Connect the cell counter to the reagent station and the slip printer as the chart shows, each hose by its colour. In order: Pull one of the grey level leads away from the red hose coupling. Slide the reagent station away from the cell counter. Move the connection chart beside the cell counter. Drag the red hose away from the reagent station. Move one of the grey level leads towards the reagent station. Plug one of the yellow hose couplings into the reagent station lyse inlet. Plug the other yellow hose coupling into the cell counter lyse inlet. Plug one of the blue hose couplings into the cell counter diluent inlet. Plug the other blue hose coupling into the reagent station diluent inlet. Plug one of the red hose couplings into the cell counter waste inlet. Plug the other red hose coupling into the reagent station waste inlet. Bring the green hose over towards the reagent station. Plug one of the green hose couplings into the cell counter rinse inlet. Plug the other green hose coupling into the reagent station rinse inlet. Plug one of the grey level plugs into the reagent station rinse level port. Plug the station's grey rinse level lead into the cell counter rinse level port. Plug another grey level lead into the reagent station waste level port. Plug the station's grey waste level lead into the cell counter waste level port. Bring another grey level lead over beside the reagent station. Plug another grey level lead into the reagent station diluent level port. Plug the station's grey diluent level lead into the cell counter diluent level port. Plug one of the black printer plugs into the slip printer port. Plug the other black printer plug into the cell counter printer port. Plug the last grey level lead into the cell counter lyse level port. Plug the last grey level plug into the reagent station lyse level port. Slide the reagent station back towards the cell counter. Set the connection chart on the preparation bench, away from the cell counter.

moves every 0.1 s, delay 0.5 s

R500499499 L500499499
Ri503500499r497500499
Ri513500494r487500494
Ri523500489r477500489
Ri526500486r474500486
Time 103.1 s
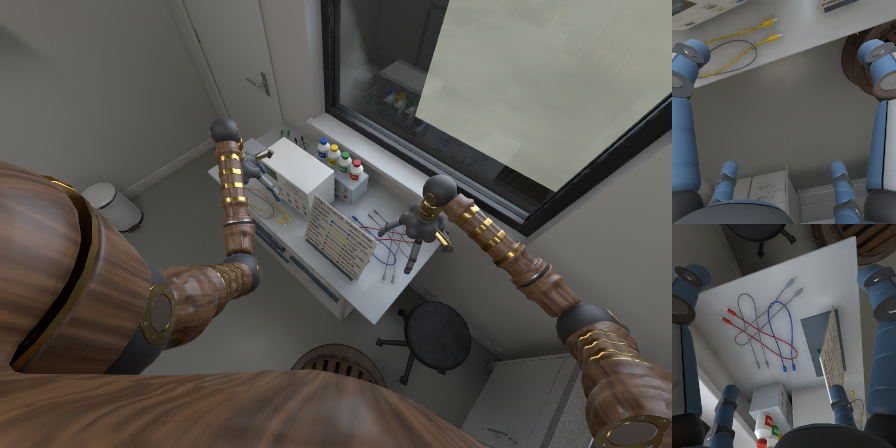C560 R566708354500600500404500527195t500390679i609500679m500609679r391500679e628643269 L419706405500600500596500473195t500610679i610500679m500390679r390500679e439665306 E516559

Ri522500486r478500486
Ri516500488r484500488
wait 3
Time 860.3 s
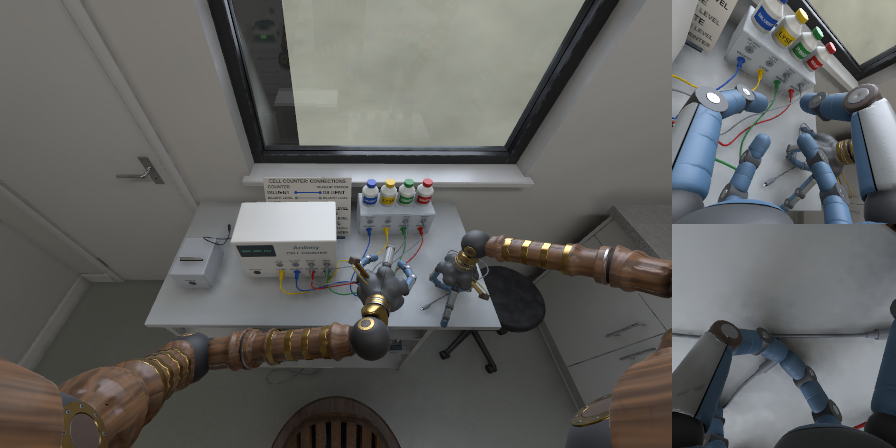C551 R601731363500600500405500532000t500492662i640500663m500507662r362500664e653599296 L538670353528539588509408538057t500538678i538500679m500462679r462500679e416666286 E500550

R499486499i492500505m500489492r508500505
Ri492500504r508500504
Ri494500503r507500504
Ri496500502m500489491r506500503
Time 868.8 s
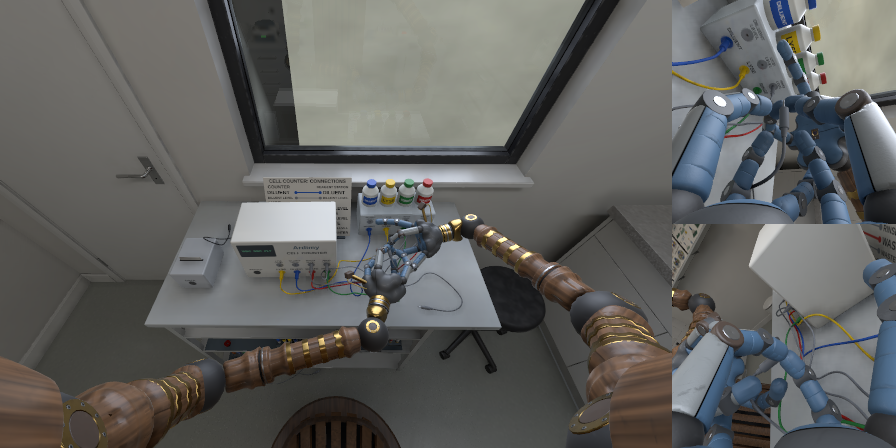C551 R544690380404522485522597503000t500492663i614500677m500507663r385500677e632632297 L544689371529515594459413527041t500530679i531500679m500469679r470500679e424672273 E500550

Lt500495500i495500500m500505500r506500500
Lt500495500i495500500m500505500r506500500
Lt500495500i495500500m500505500r506500500
Lt500494500i494500500m500506500r506500500
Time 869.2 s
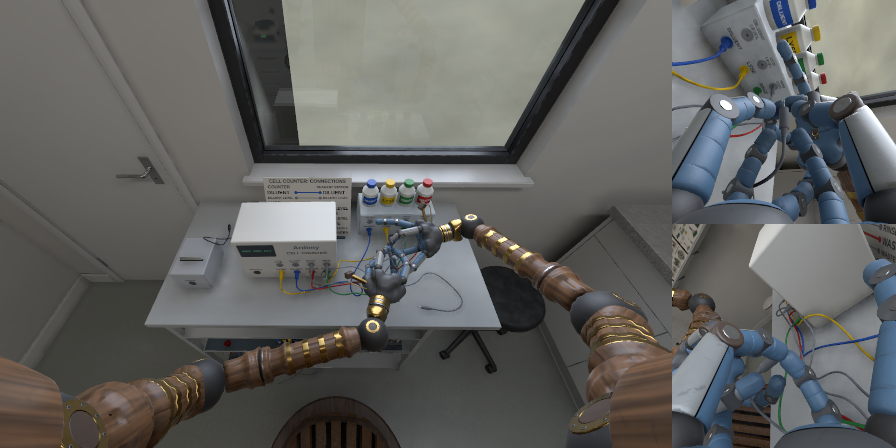C551 R544690380404522485522597503000t500492663i614500677m500507663r385500677e632632297 L544689371529515594459413527029t500524679i525500679m500475679r476500679e424672273 E500550

Lt500494500i494500500m500506500r506500500
Lt500499499i494500499m500506499r507500499
Rt500509492i501500500m500484486r499500500 Lt500501499i494500499m500506499r502500499
Rt500511490m500482483 Lt500495497i495500497m500505497r506500496
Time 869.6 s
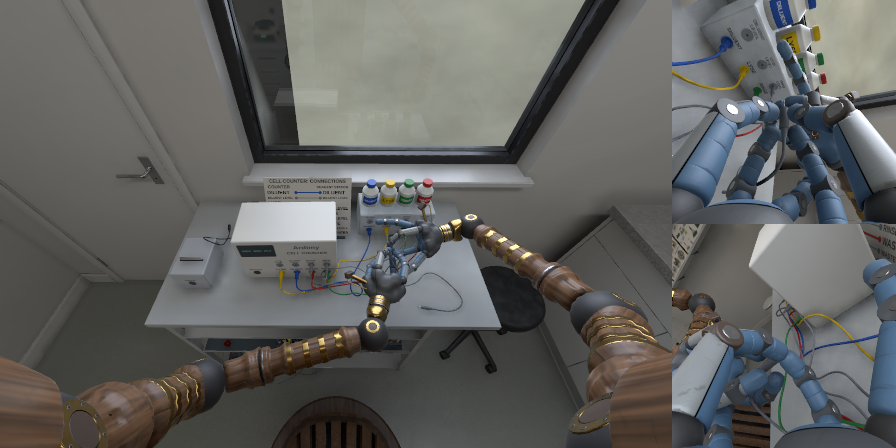C551 R544690380404522485522597503000t500492663i614500677m500507663r385500677e632632297 L544689371529515594459413527018t500517679i520500679m500480679r482500679e424672273 E500550

Rt500510492i500500501m500484486r501500500 Lt500490496i490500494m500509495r511500493
Rt500508493m500486488r501500500 Lt500488495i488500492m500511493r514499492
Ri499500500 Lt500491496i489500494m500510494r512500493
Rr499500500 Lm500511494r513500493
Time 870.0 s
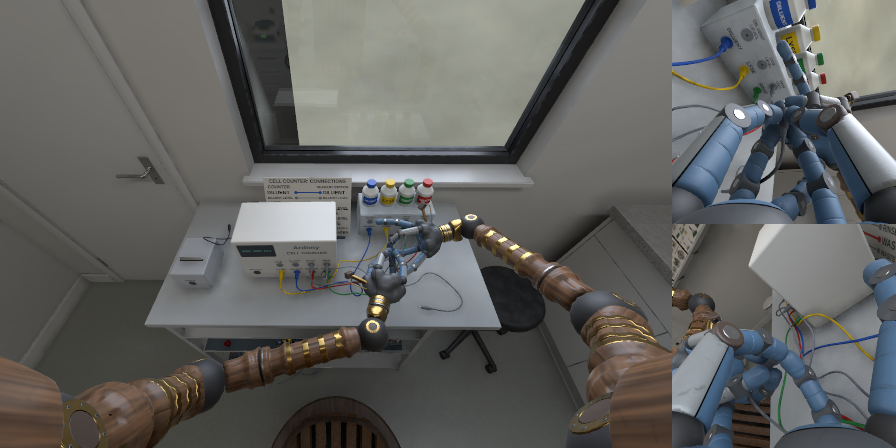C551 R544690380404522485522597503000t500492663i615500677m500507663r385500677e632632297 L544689371529515594459413527011t500516679i516500680m500485680r486500680e424672273 E500550

Rt500510491i501500499m500483485 Lt500491495i488501493m500512493r514501492
Rt500512489m500480482r499500500 Lt500489494i486501492m500514492r515501491
Rt500514487m500478479 Li485501491m500515491r516500491
Rt500516485m500475476
Rt500511491m500483485
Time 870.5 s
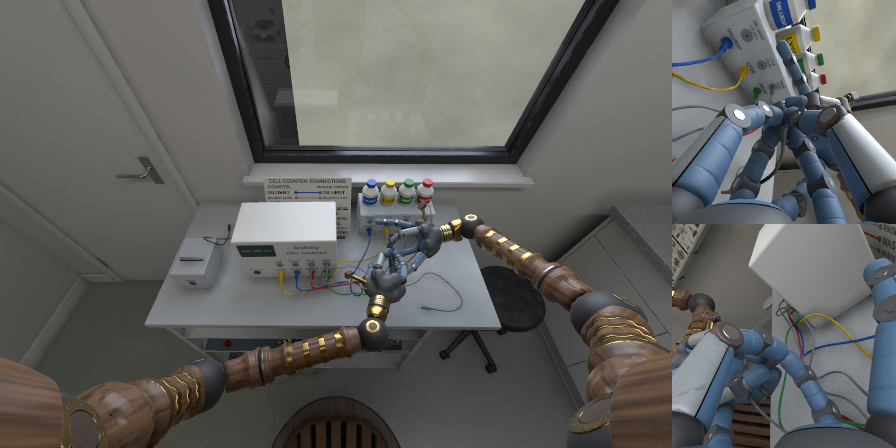C551 R544690380404522485522597503000t500492663i614500677m500507663r385500677e632632297 L544689371529515594459413527008t500513679i515500679m500485679r487500679e424672273 E500550

R499498500t500503498m500495497
Rt500499500m500501500
Rt500498500m500502500
Rt500497500m500502500
Rt500496500m501503500
Rt500493500i509500496m501507500r492500496 Li486501492m499513492r515501491
Ri519500490m501508499r483500491 Lt500492496i490502495m499510495r511501494
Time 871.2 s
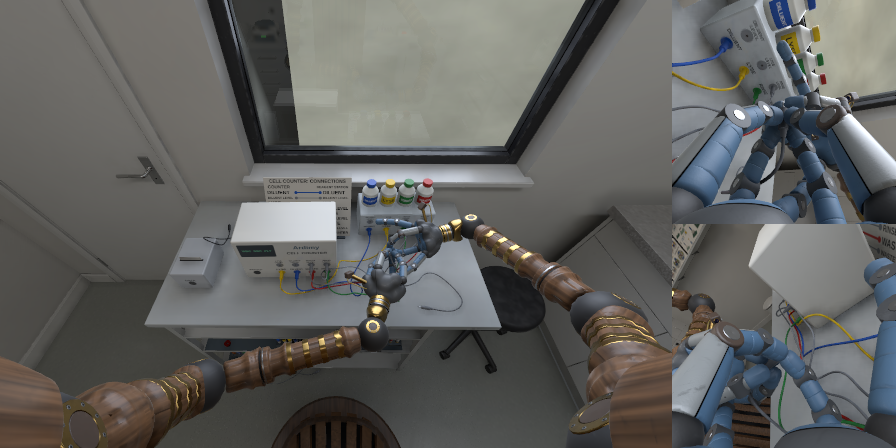C551 R544690380404522485522597503000t500492663i615500677m499508664r384500677e632632297 L544689371529515594459413527008t500513679i514500679m500486679r487500679e424672273 E500550

Ri520500488m501508499r483500490
Ri518500488m500503500r484500490
Ri514500490m500500501r485500489 Li489501494
R499499500i510500493r488500491
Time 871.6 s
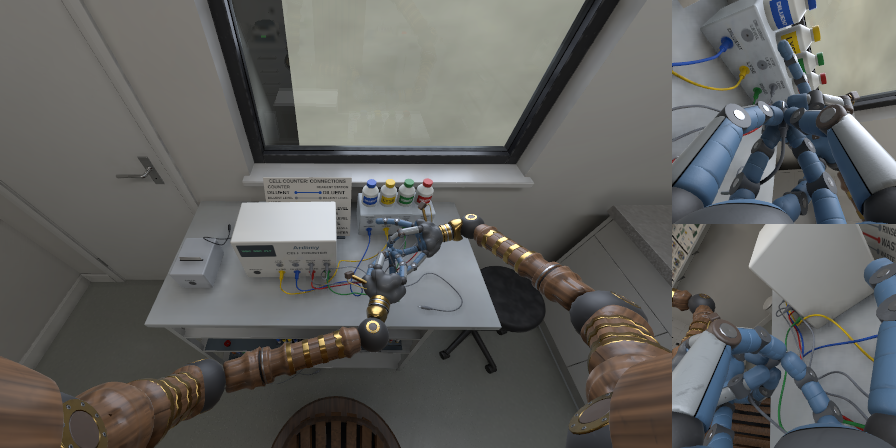C551 R544690380404522485522597503004t500488663i617500676m500512663r383500677e632632297 L544690371529515594459413527007t500513679i514500679m500486678r487500679e424672273 E500550

R499499502m500498500r492500493
R500499506i502500498 Lt500491495i488502493m499511494
R504497508r498500498 Lr512500493
R513495506i503500497e496501504
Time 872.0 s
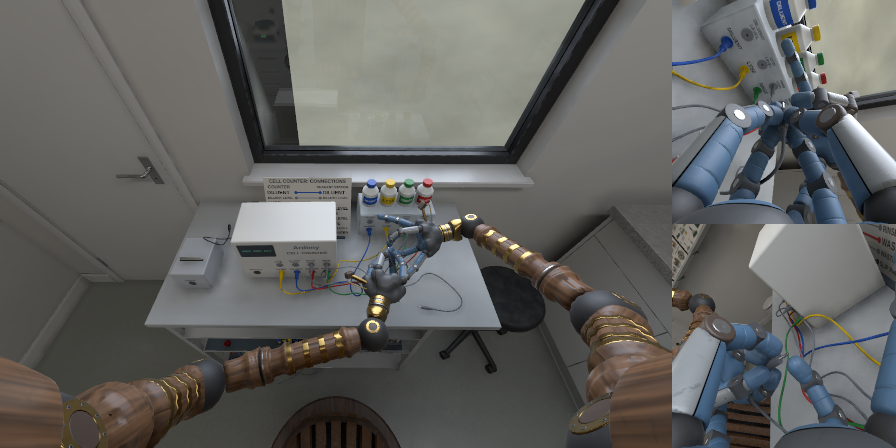C551 R544690380404522485522597503014t500484663i640500662m500518663r363500665e632632297 L545690371529515594459413527008t500513679i515500679m500486679r487500679e424672273 E500550

R523490505501500498500e501499499 L499496501500500501500
R529479507502500492500i504500496e514483501 L498487504500500506500i488502493
R528468512504500487500e524465505 L497481508500500510500
R518463515505499484500 L495480513501500514500t500490495i487502493r513501493
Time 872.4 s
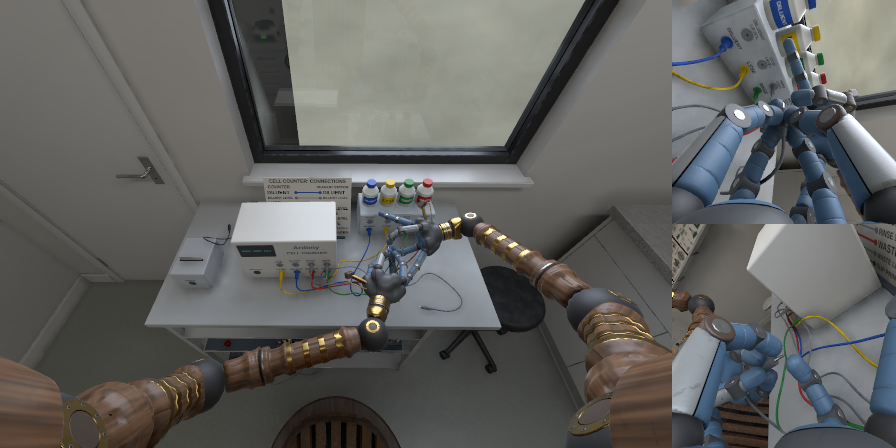C551 R544689383404522485522598503013t500484663i643500660m500516663r355500658e631631300 L544690371529515594459413527008t500513679i515500679m500486679r487500679e424672273 E500550

R507464517505499483500i504500496 L493484518501499516500t500489494i486502492m499513493r514501492
R497467521505499482500 L492491521500499516500i485502491m498514492r515501491
R492471524505498482500 L492498521500500516500
R490475524505498483500e496456530 L493501520500501517500
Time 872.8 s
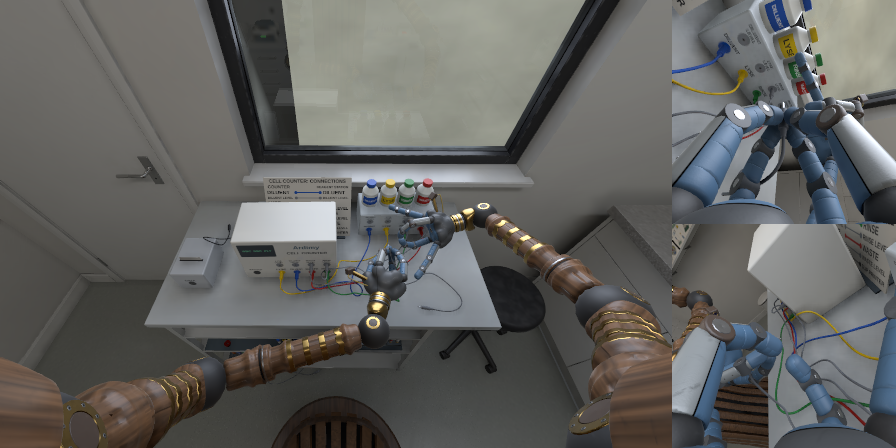C551 R556682387407533486532594506012t500484663i643500660m500516663r354500657e637624299 L544685374528518594466410527008t500513679i515500679m500486679r487500679e425672275 E500550

R488479524505498483500e491456531 L493503519500500517500
R487481524505498483500e486459531 L494504518499500516500
R486482524505498483500e481461532 L494506517499501516500
R485483525505498483500e476463532 L494507517499501517500
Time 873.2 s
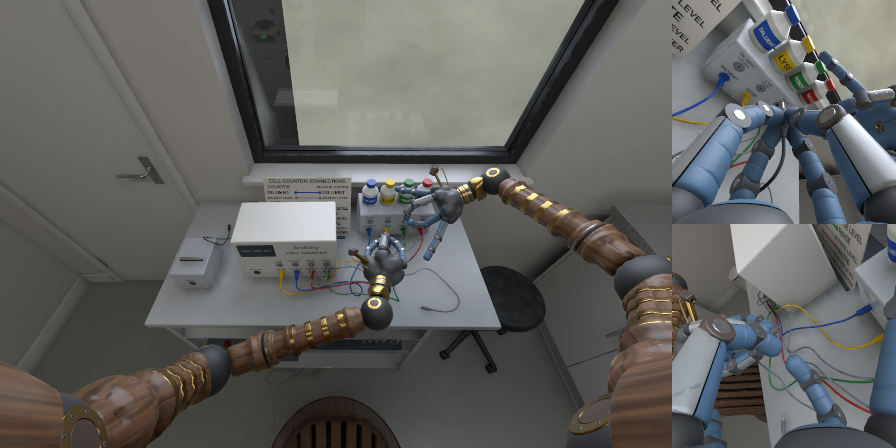C551 R557669397419557488556582514012t500484663i643500660m500516663r354500657e642605307 L541682383522524595489404526007t500513679i514500679m500486678r487500679e426669283 E500550

R484485526505498482500e471463532 L494508516499501517500
R484488526505498482500e465466534 L494509516498501516500
R483490527505498482500e459470534 L494511515498501516500
R481493528504498482500e453475532 L495513513498502517500e506491512
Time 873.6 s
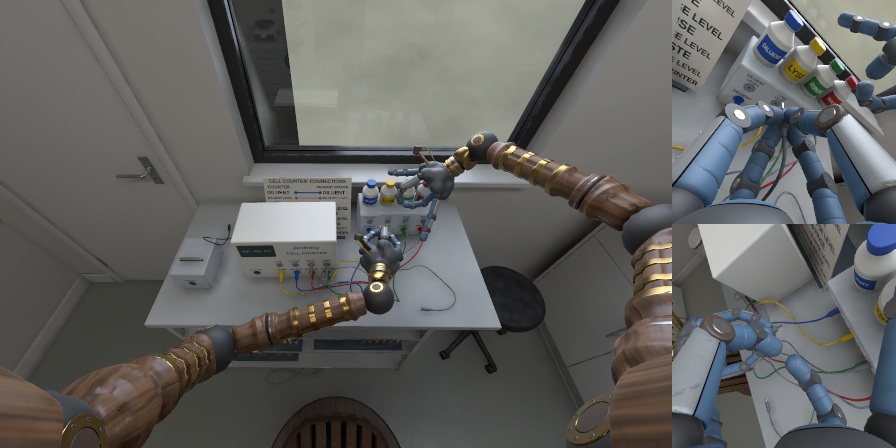C551 R553661408436577490574564521012t500484663i643500660m500516663r354500657e637586320 L538684391516530594514405528007t500513679i514500679m500486678r487500679e428665292 E500550

R479496528504497482500e447481532 L496516511498502517500e510489516
R477502529504497482500e440487530 L497521509497501516500
R476508530504497482500 L497522510497502516500
R476519528504497482500 L497525510497502516500
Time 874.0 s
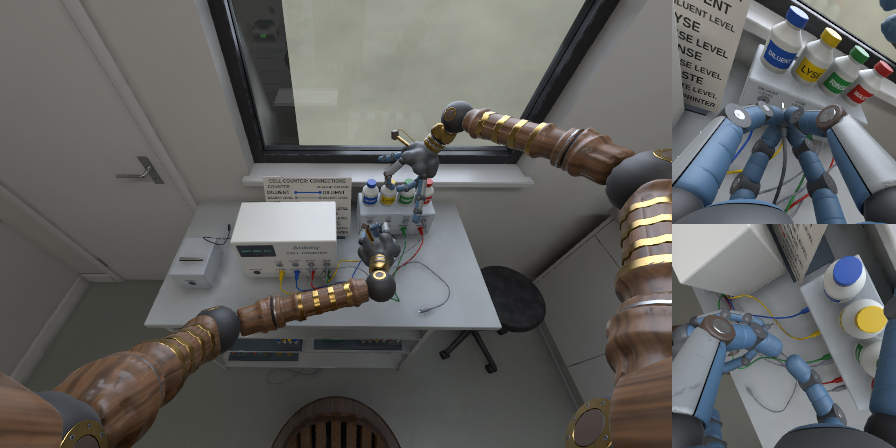C551 R547657420459591494587541528012t500484663i643500660m500516663r354500657e624571333 L536689398509535593538412529007t500513679i514500679m500486678r487500679e430659301 E500550

R480526523504498485500 L498524512498502514500
R489527511502499491500 L499522511498501508500
R498522501 L499516509
R501512497 L500508504
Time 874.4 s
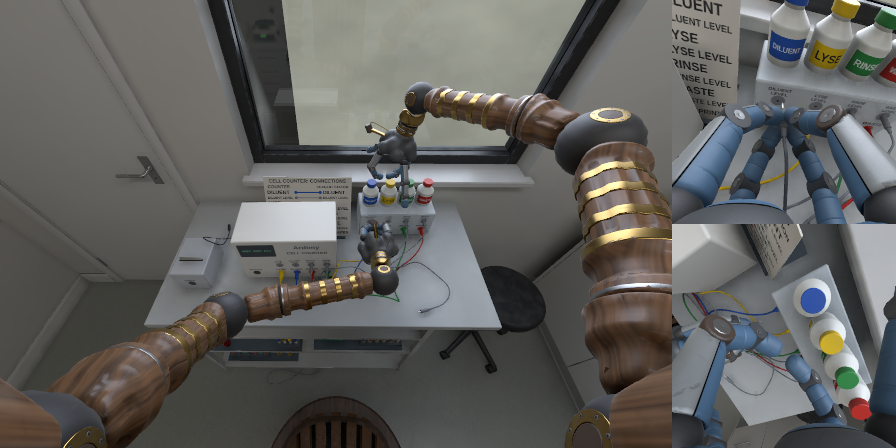C551 R539657434484599497593516533012t500484663i643500660m500516663r354500657e599564346 L535698403502540592560426531007t500513679i514500679m500486678r487500679e435655308 E500550

hold
R500500497
R499500498
hold
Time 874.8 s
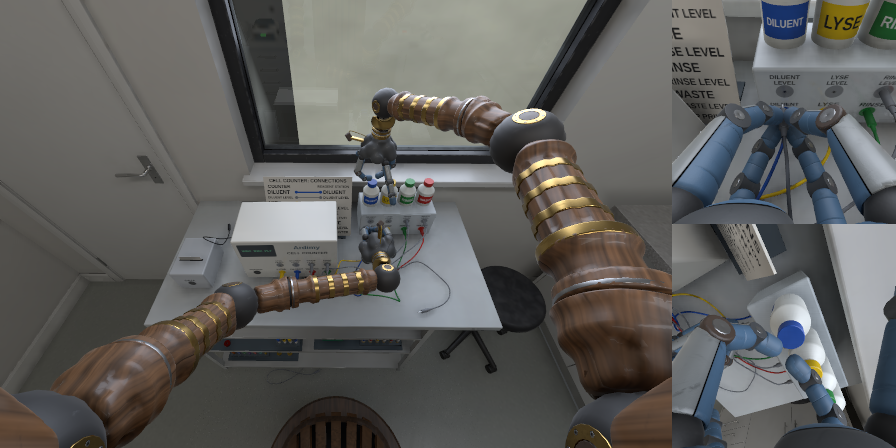C551 R534668440499600500593501536012t500484663i643500660m500516663r354500657e583570350 L535708408497542591570436532007t500513679i514500679m500486678r487500679e441653310 E500550

hold
R498500498
Lt500488493i485503492m499513493r515500492
hold
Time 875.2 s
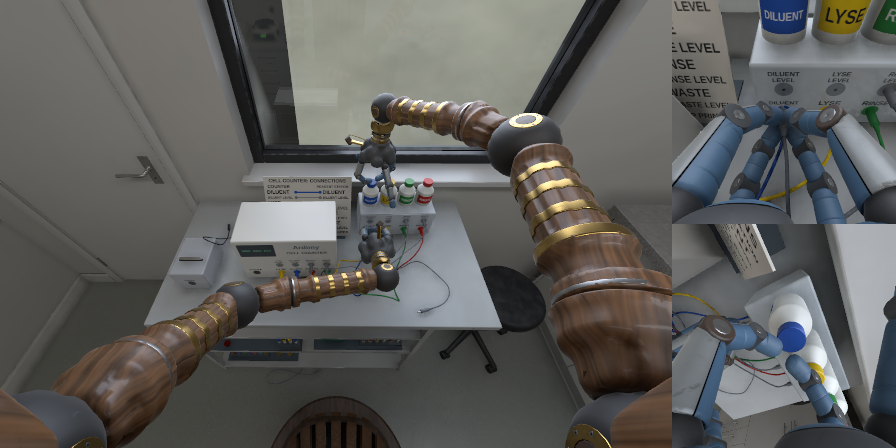C551 R534669440498600500593501536012t500484663i643500660m500516663r354500657e583570350 L534708409497542591570436532007t500513679i514500679m500486678r487500679e441653311 E500550

hold
L499498503505502501500
L499498507509504501500
L498498508507503500500
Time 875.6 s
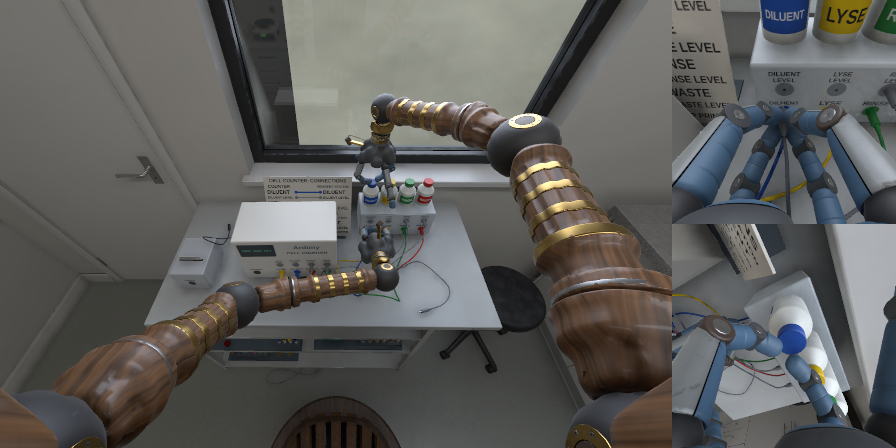C551 R534670440498600500593501536012t500484663i643500660m500516663r354500657e582571350 L535708409497542591570436532007t500513679i514500679m500486678r487500679e441653311 E500550

L499499506
L499499503
hold
L499498499
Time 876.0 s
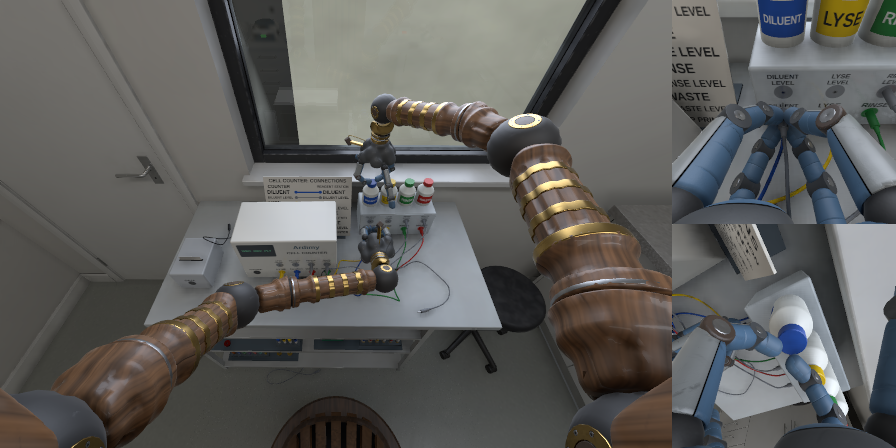C551 R534670440498600500593501536012t500484663i643500660m500516663r354500657e582571350 L535708411500536593571434526007t500513679i514500679m500486678r487500679e441652311 E500550

hold
hold
hold
L499499501
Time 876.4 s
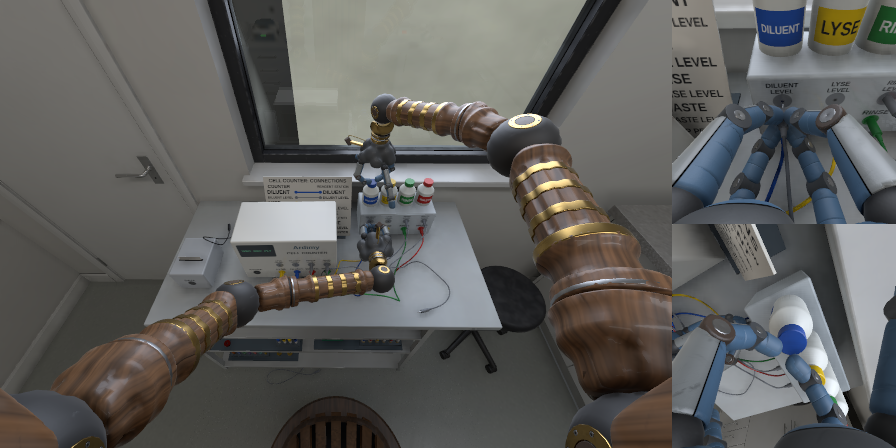C551 R534670440498600500593501536012t500484663i643500660m500516663r354500657e582571350 L535708413501534594571434523007t500513679i514500679m500486678r487500679e441652311 E500550

L498500503
L498499504
L499499503
hold
hold
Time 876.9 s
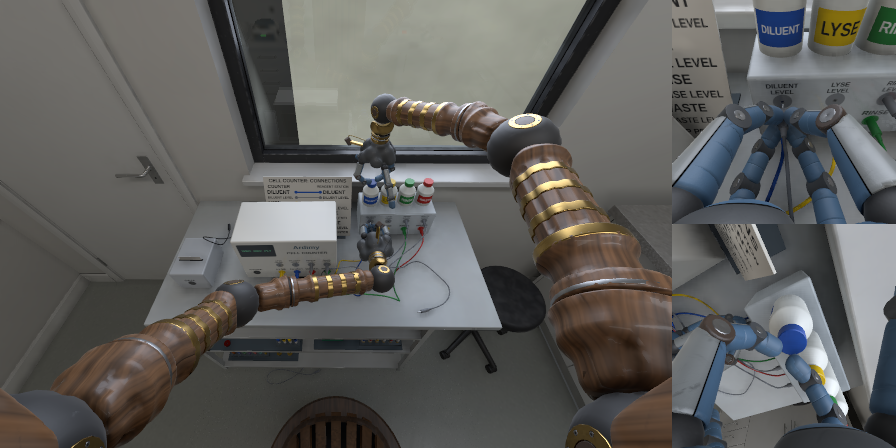C551 R534670440498600500593501536012t500484663i643500660m500516663r354500657e582571350 L535708413501534594571434523007t500513679i514500679m500486678r487500679e441652312 E500550

R499504497501500499500t500502500i503500497m500498500 L499498502
R499509497t500505497i502500499m500493496r502500502 L499499503
R499510497t500502500i503500497m500498500r499500500e491506501 L499499503
R499507498t500505496i501500499m500492494r503500502e491506501 L498499504
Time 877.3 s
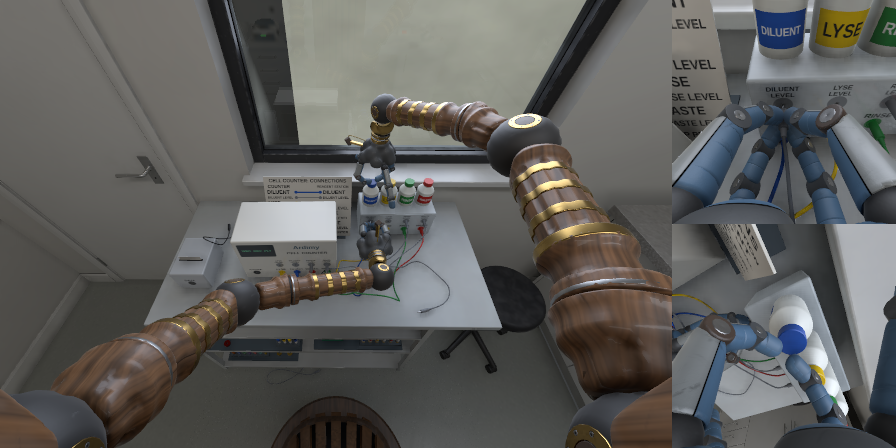C551 R534670440498600500593501536012t500484663i643500660m500516663r354500657e582571350 L534708415501534594571434523007t500513679i514500679m500486678r487500679e441652312 E500550

R500508498t500498502i502500498m500503503r499500500
R500511498t500497503m500504504r499500499
R501512499m500505505r496500496 L499499503
R501515499t500500502i497500503m500499501r499500499
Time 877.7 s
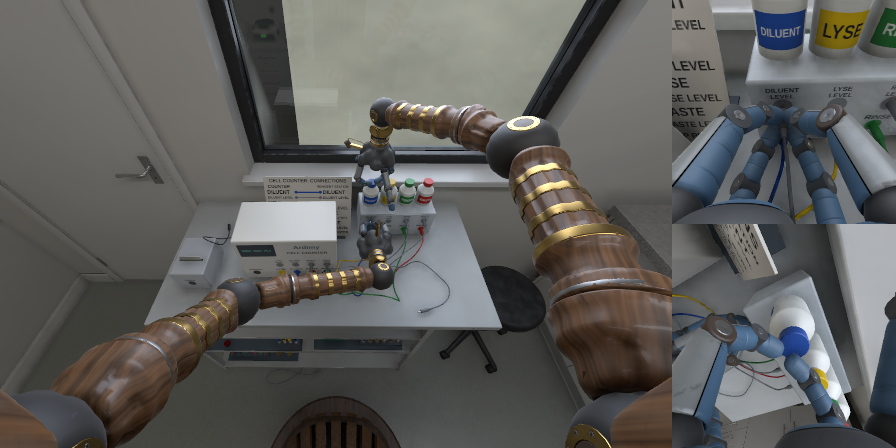C551 R534673440499600501593501536003t500488661i644500660m500511660r355500658e582572350 L535708416501534594571434523007t500513679i514500679m500486678r487500679e442651313 E500550

R501516499t500504499i492500506m500493496r504500503
Rt500508496m500487491r506500505
Rt500509496i492500506m500485490r507500506
Rt500510495i492500506m500485489r506500504
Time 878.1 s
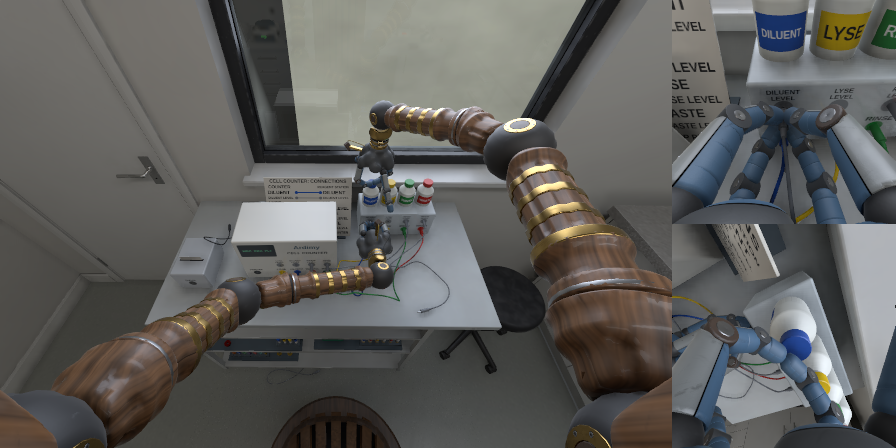C551 R534674441499600501593500536000t500490658i645500658m500508657r356500660e582573351 L535708417501534594571434523007t500513679i514500679m500486678r487500679e442651314 E500550

Ri492500505m500484488r505500503 Lt500486492i482504489m500516491r519501489
Ri492500505r504500503 L499500503t500479486i472503480m500526482r529501480
Ri492500505m500484489r507500504 L499500504t500475483i467503475m500531478r533501475
Ri492500505 L498499507
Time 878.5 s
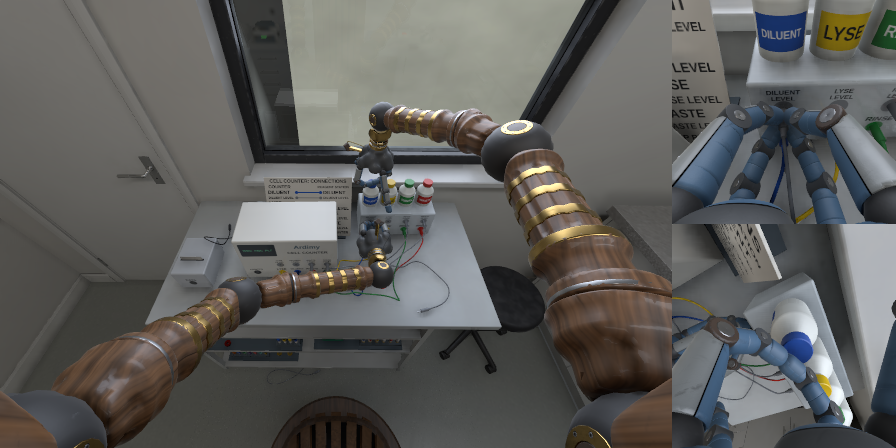C551 R533674441499600502593501536000t500491655i637500664m500506654r365500667e581574352 L535708418501534594571434523007t500513679i514500679m500486678r487500679e443651315 E500550

Ri491500505m500485489r503500502 L498500509
Ri491500504r504500502 L498500510i468503476
Rt500509496m500486490r504500502 L497500511
Ri495500502r502500501 L497500510
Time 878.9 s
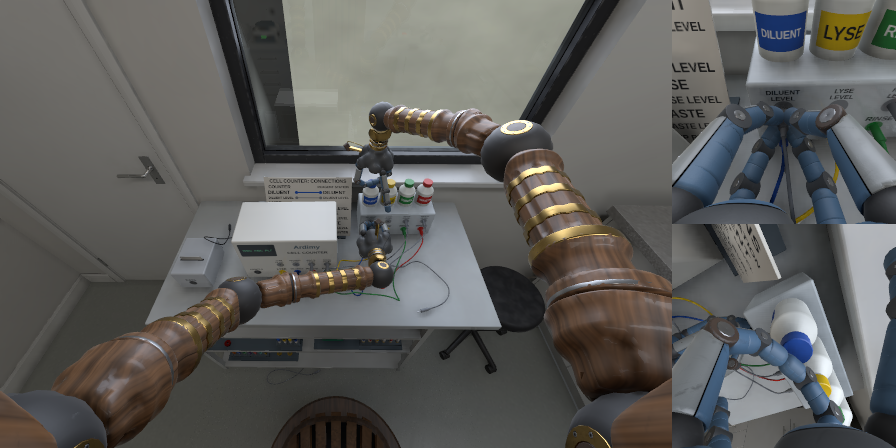C551 R533674441499600502593500536000t500491655i628500670m500506654r370500670e581574352 L535708418501534594571434523006t500512679i513500678m500487678r488500679e443651315 E500550

Rm500487491r502500501
Rt500508497r503500501 Lt500477485i468500477m500532477r534500475
Rr503500501 L497499507
Rr502500501 L498499504
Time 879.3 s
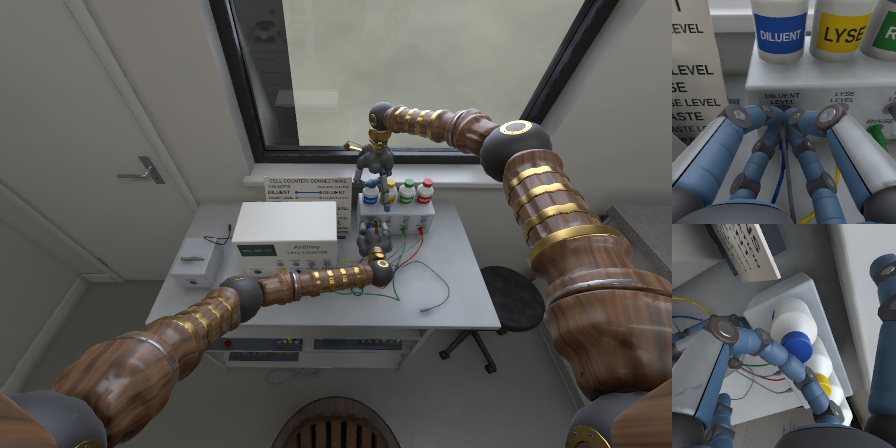C550 R533674441499600502593500536000t500491655i618500676m500505655r377500674e581574352 L535708420501534594571434523005t500512678i513500678m500487678r488500679e443650316 E500550

Rr503500501 L498499501
L498499498
L499499496
Rr502500501 L499499495
Rt500509497
Rm500486490
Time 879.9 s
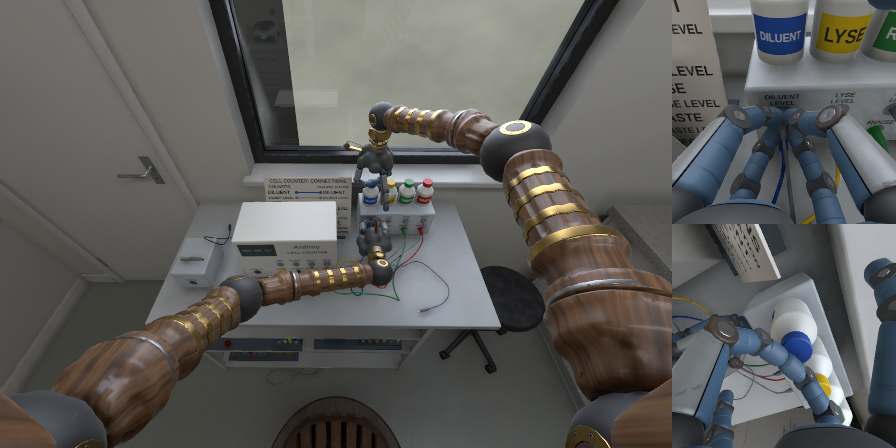C550 R533674441499600502593500536000t500491655i615500677m500505655r380500676e581574352 L535708420501534594571434523005t500512678i513499678m499486678r488500679e443650316 E500550

Rt500509496
R503511500i501500500m500487491 Lt500482488i475501483m500525483r526499482
R503501500t500504499i508500496m500493496r492500496 Lt500494497i491500495m500509495r510500495
R503488499t500495504i520500489m500505503r483500491 Lt500501500i501500500m500499500r499500500
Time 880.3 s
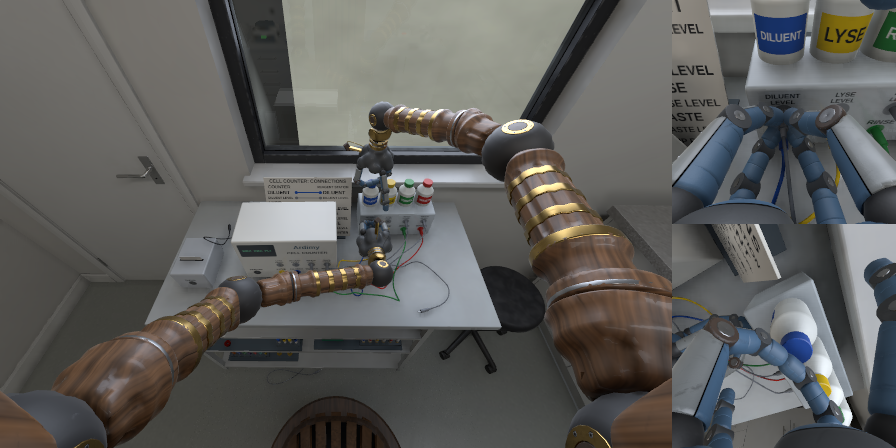C551 R533674441499600502593501536000t500491655i615500677m500505654r384500677e581573351 L534708419501534594571434523006t500512679i513500678m500487678r488500679e443651315 E500550

R503469496500497500500t500489507i519500489m500514507r471500481e505482500 Lt500501500i501500500r499500500e500500499
R504453490500493500500t500489506i521500486m500515507r477500484e513471497 L499498496t500501499i501500499m500498499r498500499
R512455478500490500500i514500490e527472493 L499496497t500502499i501500499m500498499r498500499
R520468468500487500500t500497501i510500492r494500495e538477488 L499496495t500506499i505500499m500495499r494500499
R527486462500484500500e543484484 L500493486t500511500i511500501m500488500r488500499
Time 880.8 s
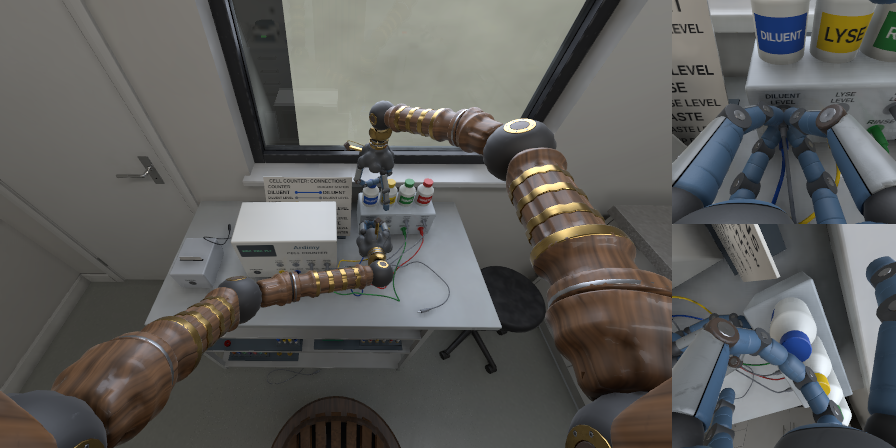C551 R534673440499600501593500536000t500490657i623500673m500506656r378500674e583572350 L534708417501534594571434523008t500514679i515500679m500486678r487501679e442651313 E500550

R529501459499483500500e542492482 L500490475t500515500i516500501m500482500r482499499
R528510459498482500500e537499483 L500485463t500517500i519500501m500481501r481499500
R525512461499482500500e533500483 L499479455t500513500i513500500m500488501r487500501
R524513462499482500500 L498471454
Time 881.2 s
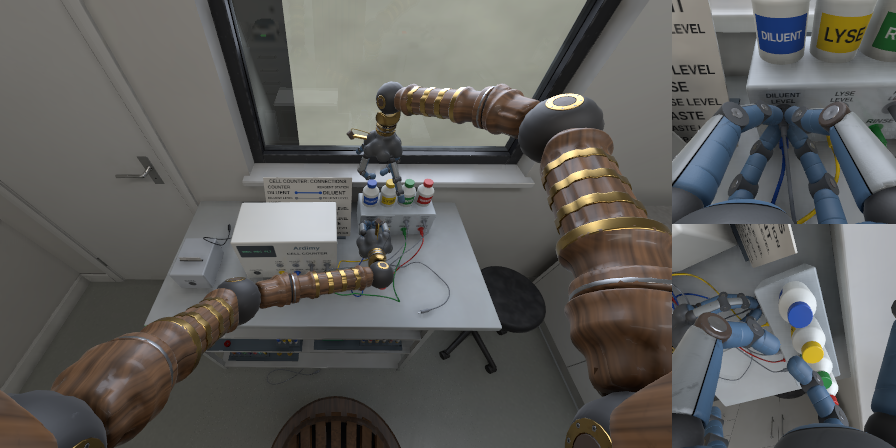C551 R539656432499600502587500549021t500480663i644500659m500520663r355500659e597558346 L535708416501534594571434523015t500516678i516500678m500482678r483501679e442651313 E500550

R523513463499482500500 L495464459
R523515465499483499500 L487465462500500498500
R523516466499483499500e524505483 L479469462498500495500e470503489
R522515466499483500500e523503482 L472472463496500491500e462494498
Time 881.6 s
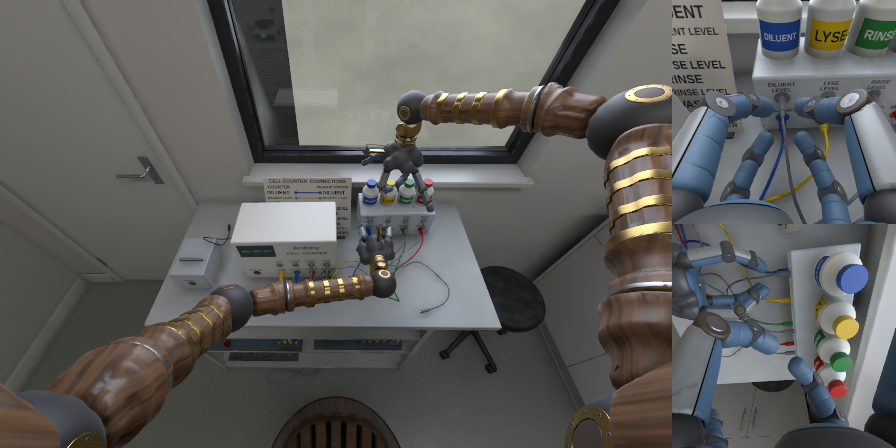C551 R551659415499600502571499571021t500479663i646500658m500521663r354500658e615553337 L534701401501534594571434523052t500535678i535500678m500464678r464500678e435655308 E500550

R521514467500483500500e523504482 L468475463495500488500e457491497
R521516467500483500500e521505482 L467478464493500486500
R522517466499483500500 L468479465492500484500
R523519466499483500500 L467478465492500484500
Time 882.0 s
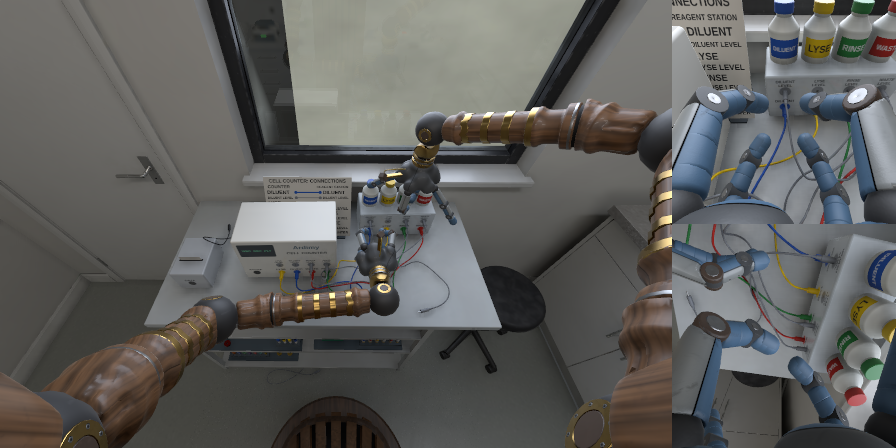C551 R562665400499600501549499587021t500479663i646500658m500521663r354500658e628554329 L530686384503536593569431524056t500538678i537500678m500463679r462500679e424658303 E500550

R524522464499483499500 L467478464492500486500
R523526465500484499500e518511481 L472482469494500489500
R522531467500484500500e515512483 L479487477496500493500e475494486
R519536471500485500500e511516487 L488494488498500497500e487499492
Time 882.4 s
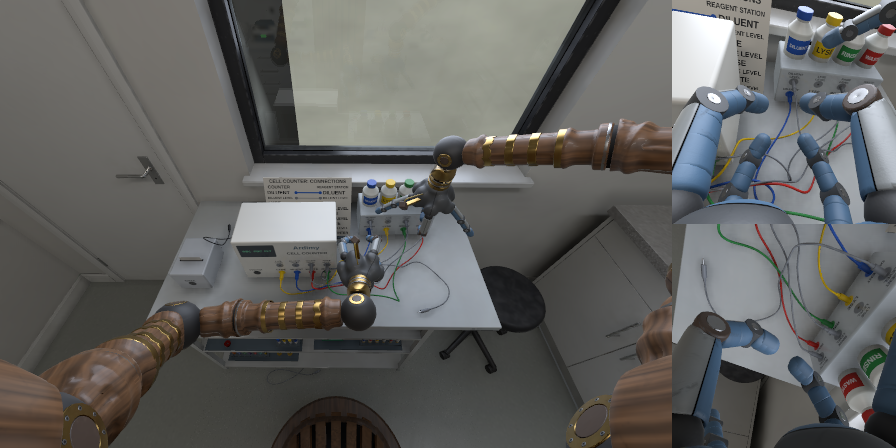C551 R572673386499600501524499597021t500479663i646500658m500521663r354500658e640555320 L517677368513543589553421530056t500538678i537500678m500463679r462500679e404655298 E500550

R516539475500487500500e508521491 L496499496499499499500e497501498
R510534484500491500500 Le501500501
R504527492
R500515497500499499500 L498499499500500500500
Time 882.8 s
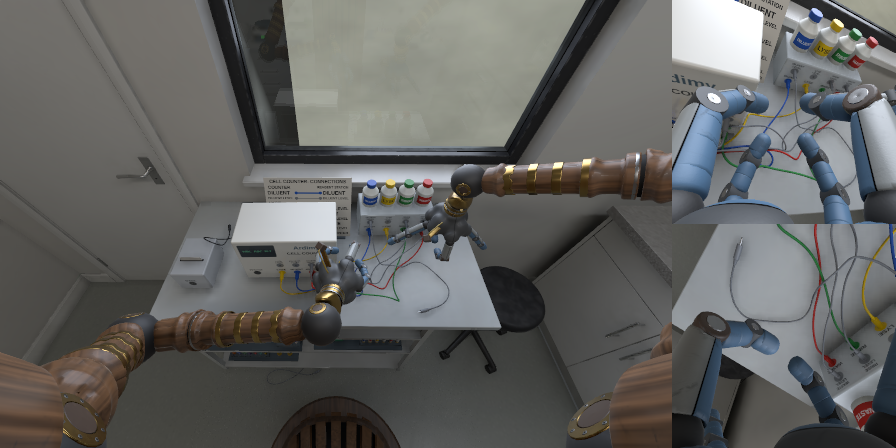C551 R583685372499600501499499600021t500479663i646500658m500521663r354500658e649560311 L506669355522547585540416536056t500538678i537500678m500462679r462500679e388652290 E500550

hold
hold
hold
hold
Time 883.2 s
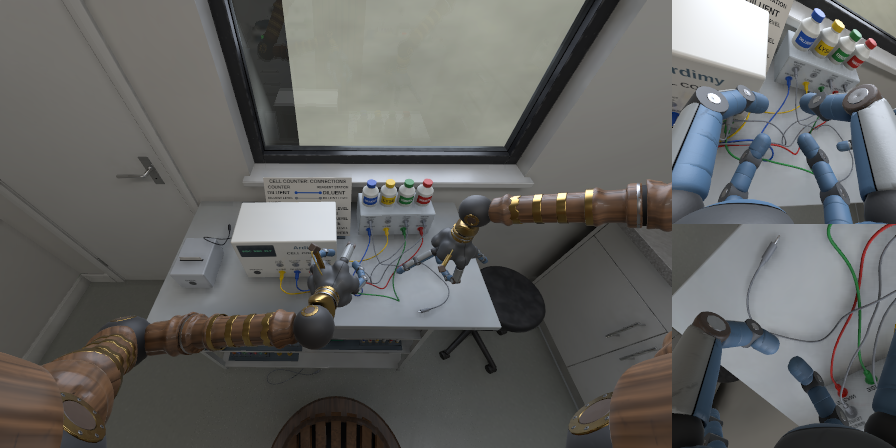C551 R588700365499600501485499599021t500479663i646500658m500521663r354500658e651568307 L505669354522548585539416538056t500538678i537500678m500462679r462500679e387652290 E500550

hold
L499500499
R500499500
hold
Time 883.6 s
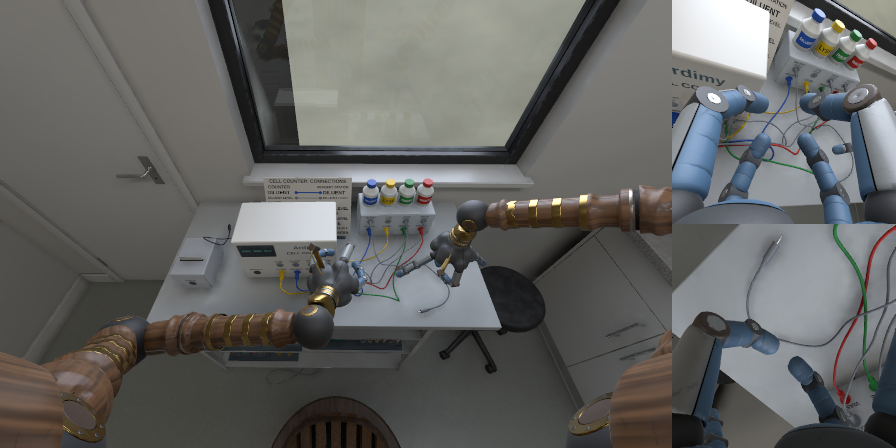C551 R588701365500600501484499599021t500479663i646500658m500521663r354500658e651569308 L505668354522548585539416538056t500538678i537500678m500462679r462500679e387651290 E500550

hold
hold
B494503500
B481510500
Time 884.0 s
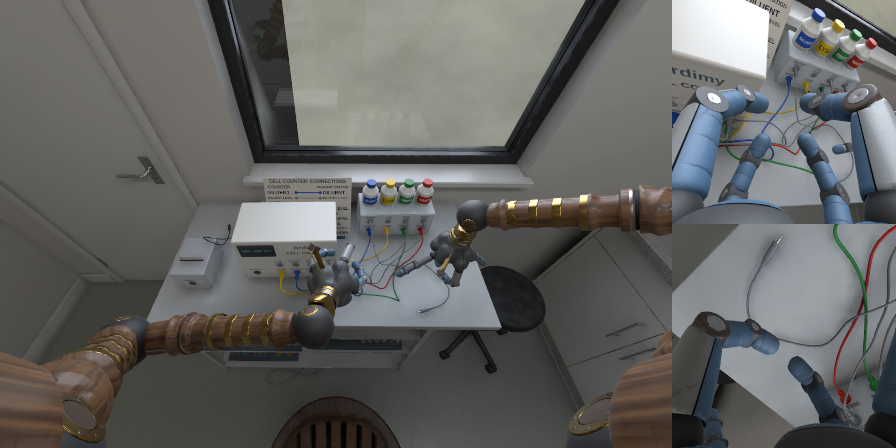C551 R588701365500600501484499599021t500479663i646500658m500521663r354500658e651569308 L505669354522548585539416538056t500538678i537500678m500462679r462500679e387651290 E500550

R498498497500500500500 B467517500
B459522500
B457523500
B463520500
R501502503 B475513500
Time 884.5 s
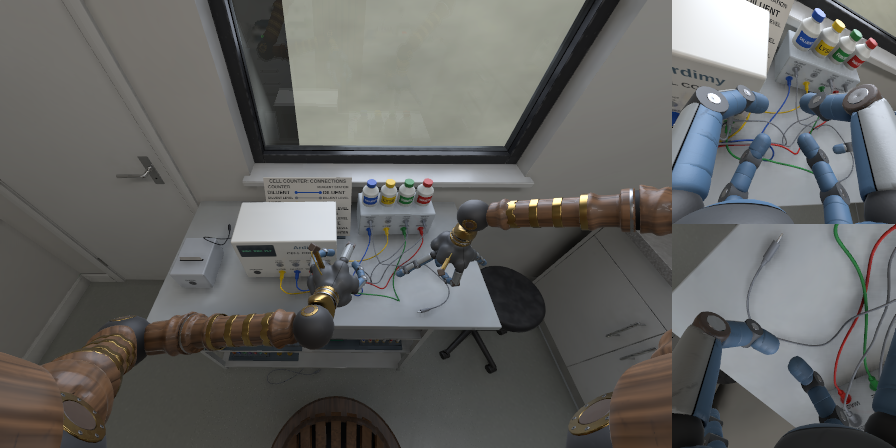C551 R588702364499600500484500599021t500479663i646500658m500521663r354500658e649568304 L505669354522548585539416538056t500538678i537500678m500462679r462500679e385651287 E500550

hold
hold
hold
hold
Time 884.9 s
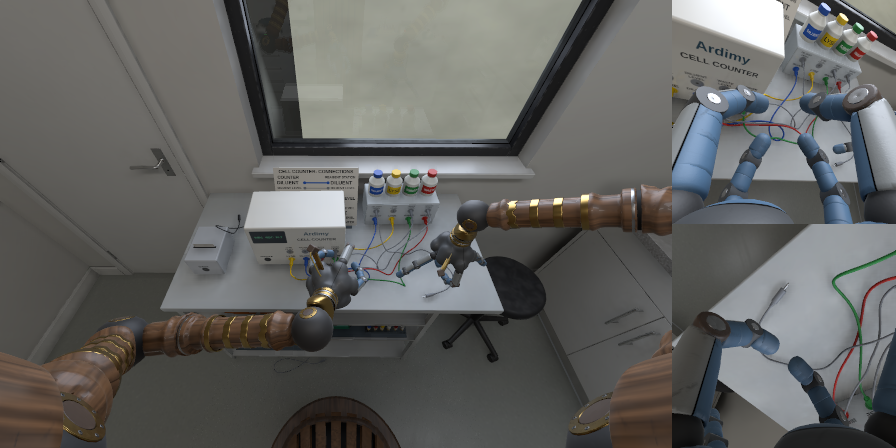C550 R588700365500600501484499599021t500479663i646500658m500521663r354500658e651569307 L505668354522547585539416537056t500538678i537500678m500462679r462500679e386651289 E500550

hold
hold
hold
hold
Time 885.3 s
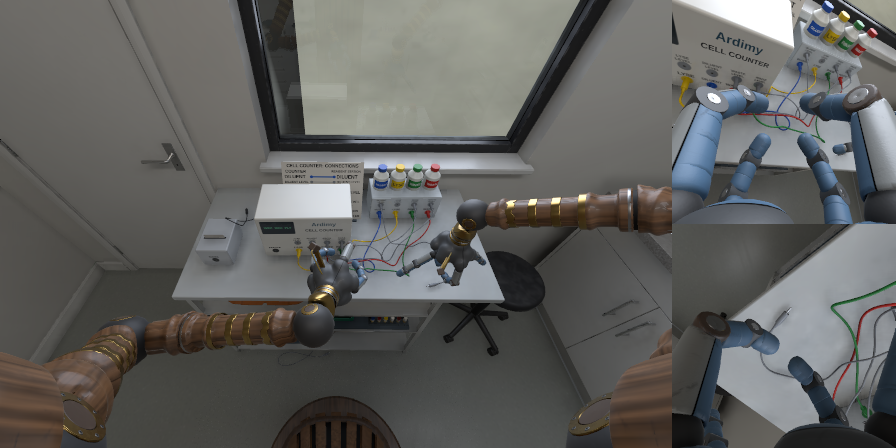C551 R589701366500600500484500599021t500479663i646500658m500521663r354500658e651569309 L505669355522548585539416538056t500538678i537500678m500462679r462500679e387651291 E500550

hold
hold
R497509499
R495520498
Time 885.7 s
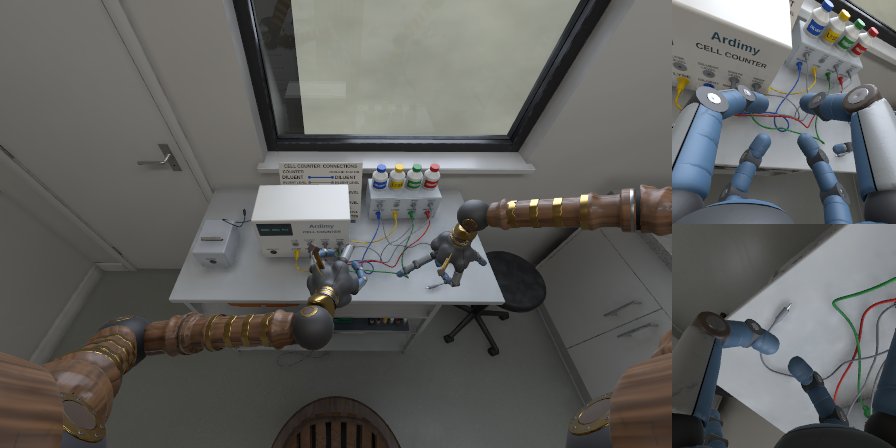C551 R588701364499600500484500599021t500479663i646500658m500521663r354500658e651568307 L505668354522548585539416537056t500538678i537500678m500462679r462500679e387651290 E500550

R492533498e490528510
R492541499e487532512
R493545499500500499500e487537509
R494543499e492548497
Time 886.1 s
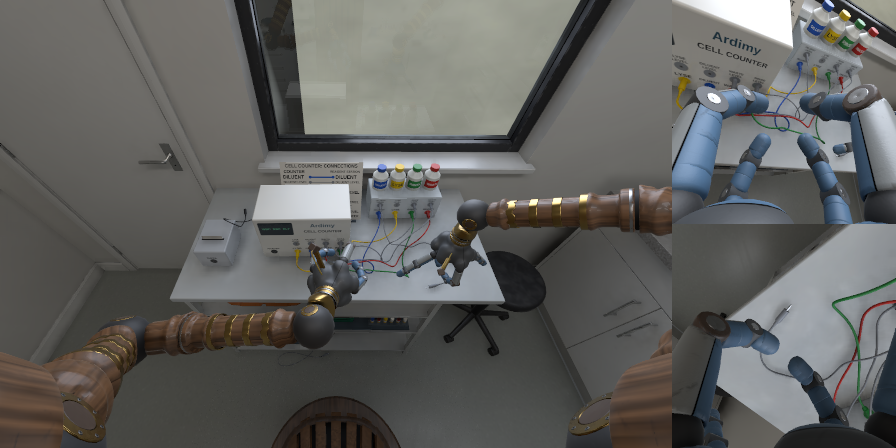C551 R588702365499600500484500599021t500479663i646500658m500521663r354500658e651570308 L505669354522548585539416538056t500538678i537500678m500462679r462500679e387651290 E500550

R497534498e495541493
R499523498e495526496
R500511499e496511500
hold
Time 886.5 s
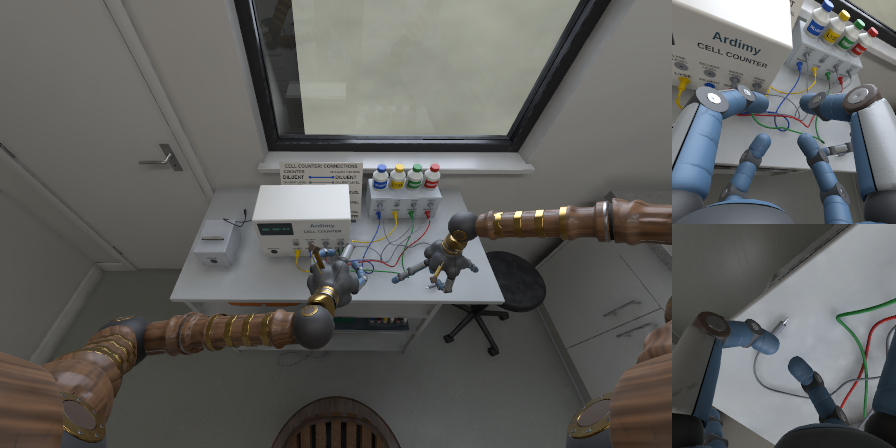C551 R586717365500600500484500599021t500479663i646500658m500521663r354500658e646583312 L505669354522548585539416538056t500538678i537500678m500462679r462500679e387651290 E500550

hold
R499498499
hold
hold
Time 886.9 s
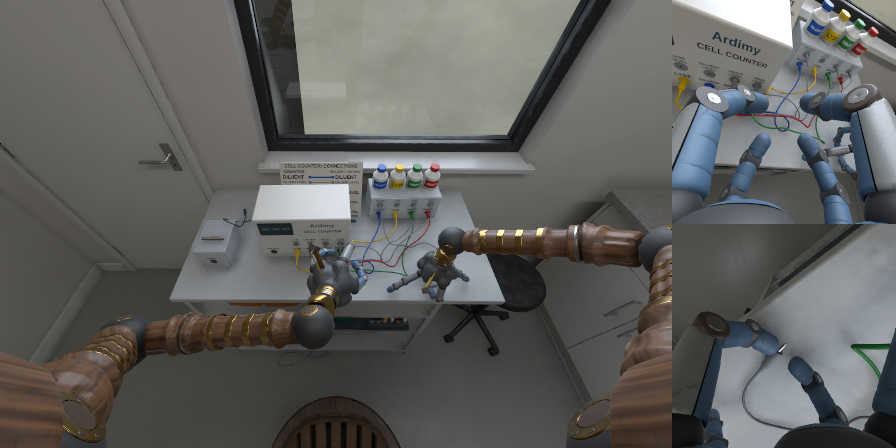C551 R584731365500600499484500599021t500479663i646500658m500521663r354500658e644596310 L505669354522548585539416538056t500538678i537500678m500462679r462500679e387651290 E500550

hold
R499499498
hold
hold
hold
